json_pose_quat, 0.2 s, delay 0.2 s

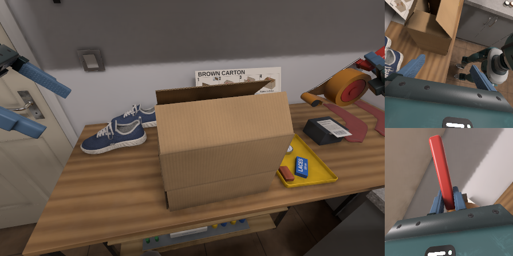R 522 -641 393, 95 -23 22, -1 -69 -72, 22. L 404 160 404, 2 -66 -75, -100 -2 -1, 110. Base. Head -12 38. Camera 113 -17 553, 77 -16 -61, -21 -98 0
{"right": {"position": [0.522, -0.641, 0.393], "rotation": [0.227, -0.538, 0.320, -0.746], "gripper": 0.022}, "left": {"position": [0.404, 0.160, 0.404], "rotation": [0.244, 0.668, -0.655, 0.254], "gripper": 0.110}, "base": [0.000, 0.000, 0.000], "head": [-0.209, 0.663]}

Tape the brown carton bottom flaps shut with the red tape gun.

{"right": {"position": [0.525, -0.631, 0.367], "rotation": [0.245, -0.534, 0.340, -0.734], "gripper": 0.000}, "left": {"position": [0.463, 0.047, 0.404], "rotation": [0.228, 0.672, -0.664, 0.236]}, "head": [-0.207, 0.664]}
